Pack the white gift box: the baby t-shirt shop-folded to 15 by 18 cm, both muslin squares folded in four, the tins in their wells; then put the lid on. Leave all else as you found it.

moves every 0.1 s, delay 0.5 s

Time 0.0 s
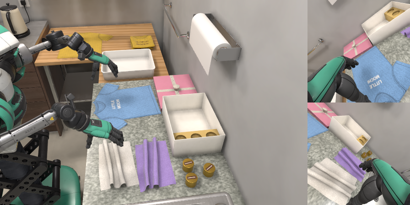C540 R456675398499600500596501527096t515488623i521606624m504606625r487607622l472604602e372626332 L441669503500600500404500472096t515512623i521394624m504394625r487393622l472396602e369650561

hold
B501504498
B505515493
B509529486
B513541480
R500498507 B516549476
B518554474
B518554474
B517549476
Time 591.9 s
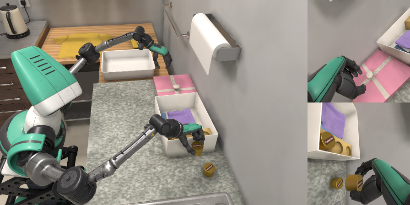C540 R545684404551582473556493583041t515516625i524571626m506572625r489542556l478542551e442676354 L515676539514599499401514508028t515475624i521432626m504431626r487431621l472429609e411669559

R514500532500497499500
R515504530500496499500
R515510527500496499500
R512515519500497499500
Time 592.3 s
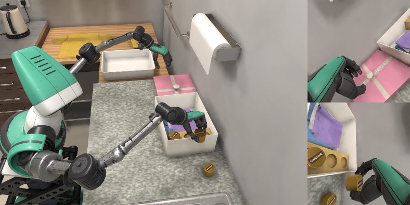C540 R550683419552582475551493586041t515516625i524571626m506572625r489542556l478542551e448673366 L515675539514599499401514508028t515475624i521432626m504431626r487431621l472429609e411669559

R508519510
R504520503e502506497
R501519501
R500514500
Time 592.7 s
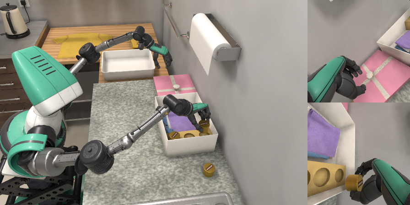C540 R557684433553582478546493588041t515516625i524571626m506572625r489542556l478542551e453673381 L515676539514599499401514508028t515475624i521432626m504431626r487431621l472429609e411669559

R500510500
R500505500
R499501500
Rt500519497i498490498r500501500
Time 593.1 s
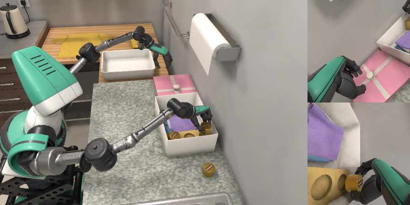C540 R560693437554582479545494589041t515516625i524572626m506572625r489542556l478542551e455677386 L516676539514599499401514508028t515475624i521432626m504431626r487431621l472429609e411669559

hold
hold
R500500499
R500501499
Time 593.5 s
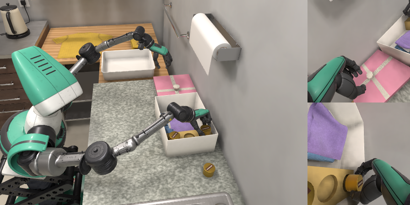C540 R560697437554582479545493589041t515516625i524572626m506572625r489542556l478542551e455679384 L515676539514599499401514508028t515475624i521432626m504431626r487431621l472429609e411669559

R499503499
R499504500
R499504500
R499504500
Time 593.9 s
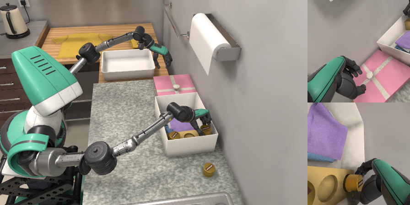C540 R560697437554582479545493589041t514516625i524572626m506572625r490543556l478542551e455679384 L515676539514599499401514508028t515475624i521432626m504431626r487431621l472429609e411668559

R500503500
R500503500
hold
hold
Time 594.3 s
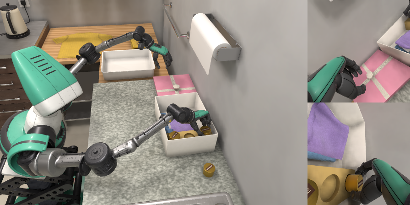C540 R560699437554581479545493589041t514516625i524572626m506572625r490543556l478542551e455679383 L515676539514599499401514508028t515475624i521432626m504431626r487431621l472429609e411669559

hold
R499500500
R499501500
hold
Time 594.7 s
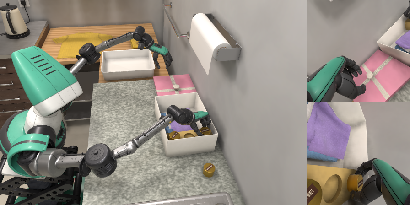C540 R560700437554582479545493589041t514516625i524572626m506572625r490543556l478542551e455680383 L515676539514599499401514508028t515475624i521432626m504431626r487431621l472429609e411668559

hold
hold
Rt501510499i499495499m500496499
Rt500499500i500499500m500499500
Ri500501500m500501500
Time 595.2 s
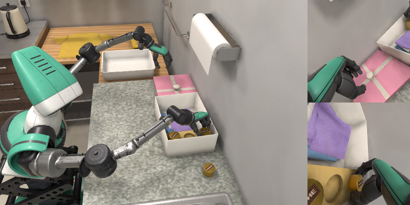C540 R560701437554582479545493589041t514516625i524572626m506572625r490543556l478542551e455680382 L515676539514599499401514508028t515475624i521432626m504431626r487431621l472429609e411668559

Rt500499500i500502500m500502500
Rt500499500i500503500m500503500
Rt500498500i500503500m500503500
Rt500495500i500508500m500507500r500498503l500499503
Rt500497500r500499503
Rt500501500r500498507l501498506
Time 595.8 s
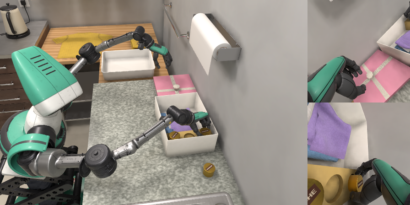C540 R560701437554582479545493589044t515513625i524572626m506573625r490543556l478542551e455681382 L515676539514599499401514508028t515475624i521432626m504431626r487431621l472429609e411668559

Rr500500504l500499503
Rr500500502l500500503
Rr500500502l500500502
hold
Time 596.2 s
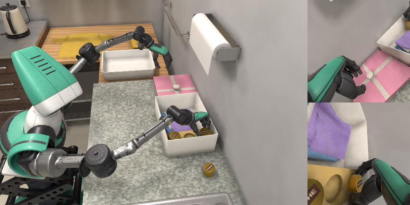C540 R560701437554581479545493589051t515511625i524577626m506577626r490543556l478542551e455680382 L515676539514599499401514508028t515475624i521432626m504431626r487431621l472429609e411668559

Rr500500502
Rr500500502l501500501
R500496500
R499489500
R498482500r500499501l500499501
R497478499
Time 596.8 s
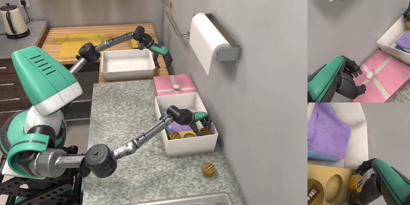C540 R560701437554582479545493589054t515512625i524582626m506581626r490541564l478540558e455680382 L515676539514599499401514508028t515475624i521432626m504431626r487431621l472429609e411669559

R496478498500502500500
R496481498500503500500
R496486499
R498493499500501500500
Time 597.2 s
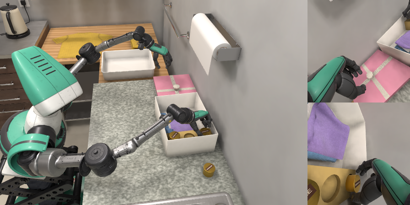C540 R560698437554582479545493589054t515512625i524582626m506581626r490541565l479540559e455680383 L515676539514599499401514508028t515475624i521432626m504431626r487431621l472429609e411669559

hold
R500500500
hold
R499498497500501501500t500494500i500505500m500506500
